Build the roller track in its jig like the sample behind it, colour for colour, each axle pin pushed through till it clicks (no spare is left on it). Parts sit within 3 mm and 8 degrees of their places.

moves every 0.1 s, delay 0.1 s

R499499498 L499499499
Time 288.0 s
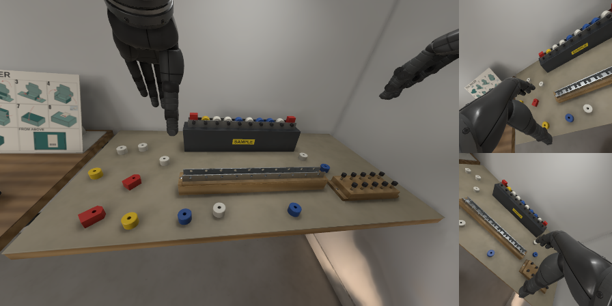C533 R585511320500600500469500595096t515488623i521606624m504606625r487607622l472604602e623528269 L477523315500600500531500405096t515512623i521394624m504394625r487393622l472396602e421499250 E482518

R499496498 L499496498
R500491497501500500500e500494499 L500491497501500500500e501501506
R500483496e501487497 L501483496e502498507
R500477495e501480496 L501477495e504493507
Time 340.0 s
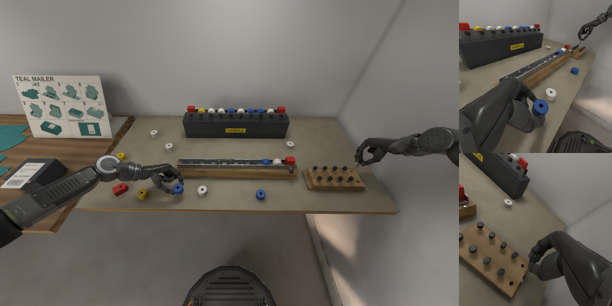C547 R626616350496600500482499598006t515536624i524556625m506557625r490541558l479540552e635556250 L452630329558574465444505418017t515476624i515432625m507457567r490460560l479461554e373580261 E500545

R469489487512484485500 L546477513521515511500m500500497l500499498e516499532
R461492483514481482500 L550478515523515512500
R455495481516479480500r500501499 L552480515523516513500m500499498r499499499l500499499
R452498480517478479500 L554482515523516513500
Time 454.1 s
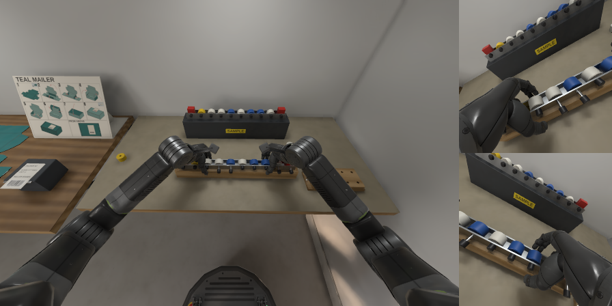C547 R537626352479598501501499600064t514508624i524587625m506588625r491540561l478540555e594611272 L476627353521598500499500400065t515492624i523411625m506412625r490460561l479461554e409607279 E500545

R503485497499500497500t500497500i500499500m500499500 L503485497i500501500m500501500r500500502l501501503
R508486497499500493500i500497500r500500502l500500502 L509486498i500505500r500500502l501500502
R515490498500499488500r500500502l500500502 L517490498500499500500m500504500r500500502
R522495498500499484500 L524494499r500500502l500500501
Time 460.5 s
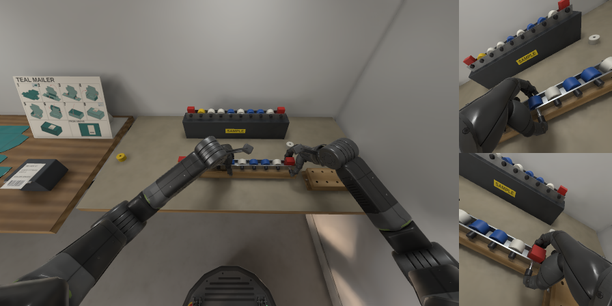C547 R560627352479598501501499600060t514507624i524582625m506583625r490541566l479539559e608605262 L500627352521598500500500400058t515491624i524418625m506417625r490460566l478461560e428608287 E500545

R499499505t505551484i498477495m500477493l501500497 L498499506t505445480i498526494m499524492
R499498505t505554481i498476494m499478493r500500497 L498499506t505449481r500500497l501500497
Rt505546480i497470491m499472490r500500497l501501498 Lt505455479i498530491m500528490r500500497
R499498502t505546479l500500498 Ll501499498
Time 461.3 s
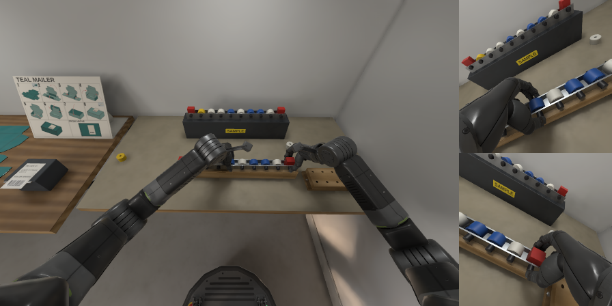C547 R560627354479598501501499600037t514519624i524572625m506572624r490540559l479540554e607605264 L500627354521598499500499400037t516479624i524427625m507427625r490459559l479461553e428608288 E500545

Rr500501498l500501498
hold
Rt503528492i498487497m499487496 Lt502473492i498514497m499513496
R499498499t500499500i499500500m500499500r500500501l500499501 L499499499t500499500i500501500m500501500r500500501l500501501
R499499498i500501500m500501500 L500499498t500501500i500499500m500499500
Rt500499500i500501500m500501500l500500501 L500500497t500501500i500498500m500499500
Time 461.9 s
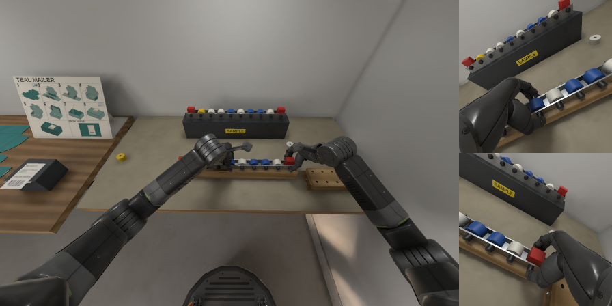C547 R560627354479598501501499600039t514518624i524573625m506572625r490541557l478541552e607605264 L500627354521598500500500400039t516481624i524427625m506426625r490458557l478460552e428608288 E500545

R499499497t500499500i500502500m500502500 L500500496t500501500i500498500m500498500
R499499496t500498500i500502500m500502500 L499499496t500502500i500498500m500498500
R499498495t501493500i500509500m500509500r500500502l500500502 L499498495t500508500i500492500m500492500r500500502l501500502
R499497495t501490500i500515500m500516500r500500504l500500503 L499498495t500512500i500485500m500485500r500500504l501500503
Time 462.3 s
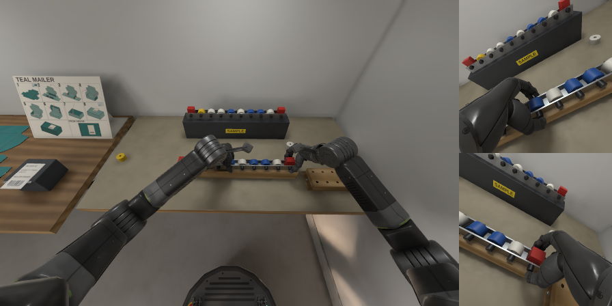C547 R561627353479598501501499600045t514516624i524576625m506576625r490541558l478541553e608605263 L500627353521598500500500400045t516483624i524423625m506423625r490458558l478461553e428608287 E500545

R499494495t500487500i499520499m500520500l501498505 L499494496t500514500i499481500m500479499
R499489496t500486500i500517500m500517500r500500503l501499504 L499488497t500515500i500483500m500481499r500500503l500500502
R499483497t500489500i500508500m500508500l501499503 L497483497i500493500m500492500l500500502
R499478496t500494500i500500501m500501500r500500502 L493480496i500501500m500501501r500500502e494492505
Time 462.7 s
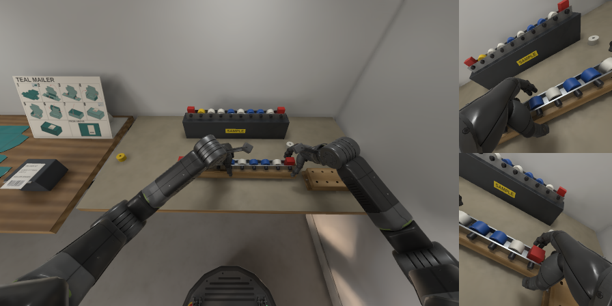C547 R560625352479598501501499600081t515502625i524598625m506597625r490541562l479539558e608605263 L500625352521598500500500400082t515499625i524402626m506401625r490459562l479461556e427608288 E500545

R499473495i500498500m500498500r500500502 L484478496r500500502l500500502e487491504
R499467494l500500501 L476476496m500503500
R499461493r500499501 L467474495r500501501l500500502
R499456492t500501500r500499501 L459471495r500501501
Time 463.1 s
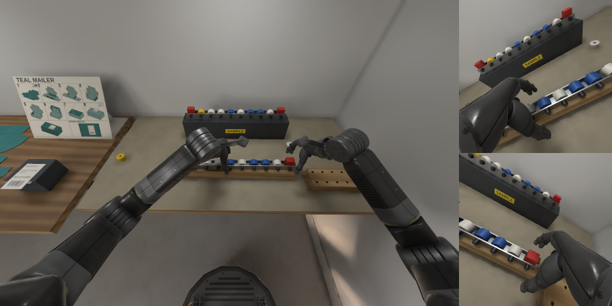C547 R560616350479598501501499600087t515495625i524598626m506598625r490541565l479539559e609602265 L495617351521598500500500400087t515504624i524403626m506402626r490459564l478461558e423605289 E500545

R499457492r500499501 L453470495r500501501
R499462492499500500500 L451470495
R499470494 L452471495
R499477495 L453473495
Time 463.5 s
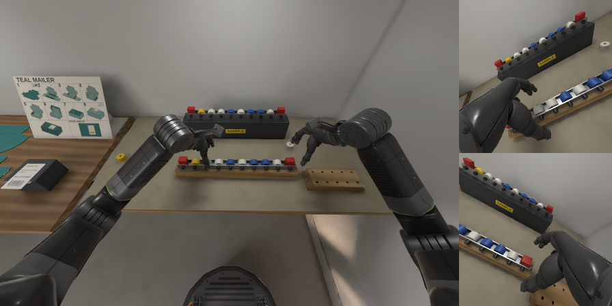C547 R561600347479598501501499600086t515496625i524598625m506598625r490540566l479539560e611596271 L478606349521598500500500400087t515504624i524403626m506403625r490460566l478461560e412601287 E500545

R499485496 L459477495
L465480496
L473484497
L480487497
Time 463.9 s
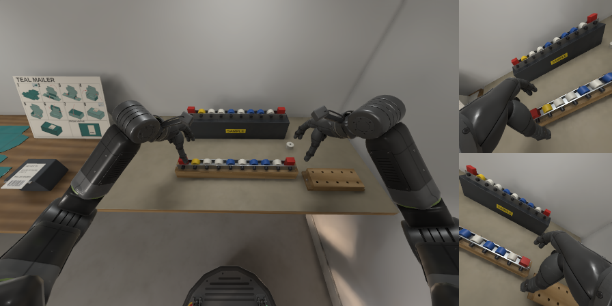C547 R561593346479598501501500600086t515497625i524598625m506598625r490540566l479539560e611594273 L462597347521598500500500400087t515504624i524403626m506403625r490460566l478461560e401596284 E500545

L488492498
hold
hold
L500499499
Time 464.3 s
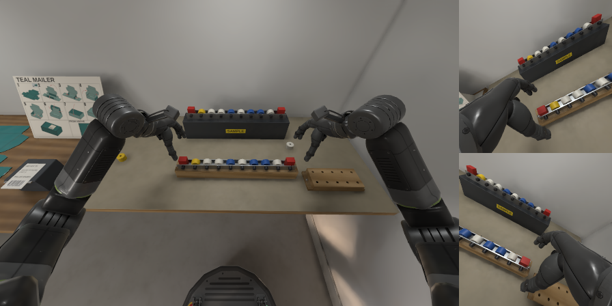C547 R561593346479598500501500600086t515497625i524598625m506598625r490540566l479539560e611594273 L456594347521598500499500400087t515504624i524403626m506403625r490460566l478461560e397594283 E500545

hold
hold
hold
hold
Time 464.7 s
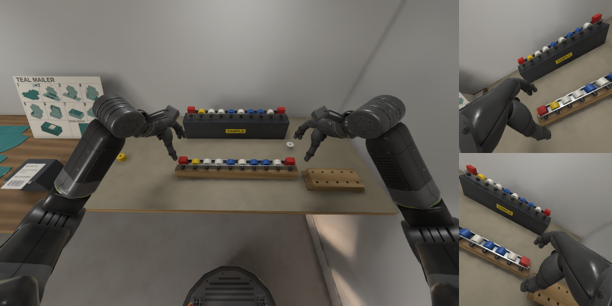C547 R561593346479598500501500600086t515497625i524598625m506598625r490540566l479539560e611594273 L456594347521598500500500400087t515504624i524403626m506403625r490460566l478461560e397594283 E500545

hold
hold
hold
hold
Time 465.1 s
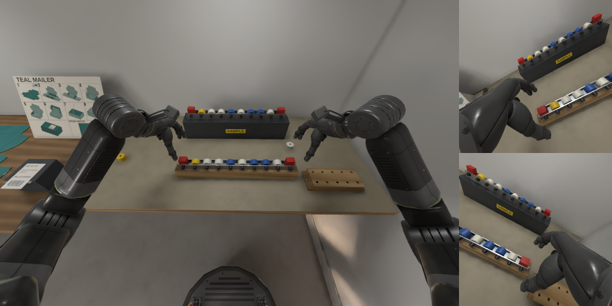C547 R561593346479598500501500600086t515497625i524598625m506598625r490540566l479539560e611594273 L456594347521598500500500400087t515504624i524403626m506403625r490460566l478461560e397594283 E500545

done
